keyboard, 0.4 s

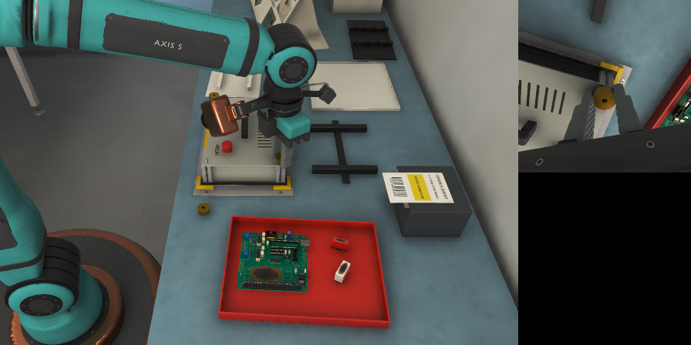R 43 598 647, 0 100 0, 51 0 -86, 23. Camera 671, 0 70 71, 100 0 0

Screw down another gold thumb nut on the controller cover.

> q18 z15
